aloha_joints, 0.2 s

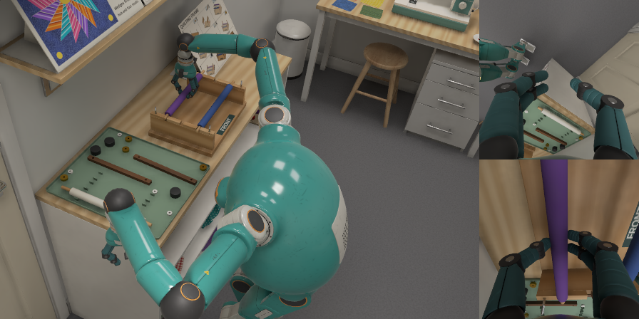R joints 103 97 -92 80 -73 80 11, 482 -539 118, 1 0 -100, -99 13 -1, 22, tips 0 -20 145, 12 19 147, -12 19 146. L joints 149 108 -112 128 -67 93 76, 348 340 217, 0 0 -100, 87 50 -1, 33, tips 0 26 145, 12 -25 146, -12 -25 146. Torso joints 429. Base. Camera -52 1061 1403, 12 -70 -70, -96 -25 8
[2.608, 1.878, -1.963, 2.226, -1.177, 1.617, 1.324, 0.26, 0.000, 0.026, 0.145, 0.012, -0.025, 0.146, -0.012, -0.025, 0.146, 1.802, 1.698, -1.604, 1.397, -1.278, 1.403, 0.187, 0.17, 0.000, -0.020, 0.145, 0.012, 0.019, 0.147, -0.012, 0.019, 0.146, 0.429, 0.000, 0.000, 0.000]

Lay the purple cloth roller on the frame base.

[2.607, 1.878, -1.963, 2.226, -1.178, 1.616, 1.324, 0.27, 0.000, 0.026, 0.145, 0.012, -0.025, 0.146, -0.012, -0.025, 0.146, 1.786, 1.695, -1.607, 1.399, -1.278, 1.384, 0.187, 0.06, 0.000, 0.006, 0.133, 0.012, -0.002, 0.139, -0.012, -0.001, 0.138, 0.429, 0.000, 0.000, 0.000]
